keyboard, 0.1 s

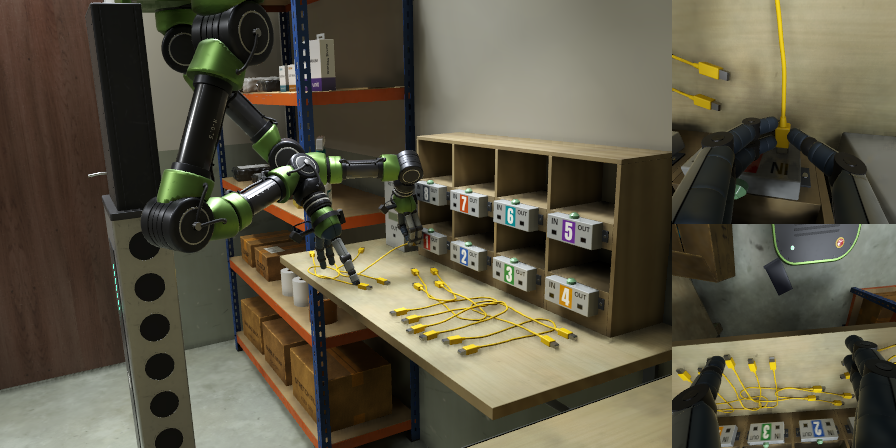R -11 417 1294, 24 97 11, -42 0 91, 126, tips 0 -75 146, 12 74 147, -12 74 147. L 202 474 1728, 15 99 -5, -36 10 93, 10, tips 0 12 144, 12 -15 146, -12 -14 146. Base. Camera 1402, -1 23 97, 100 5 0

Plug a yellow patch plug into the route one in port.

L> x10 thumb 0 -2 -2 index 0 2 -1 middle 0 2 -1
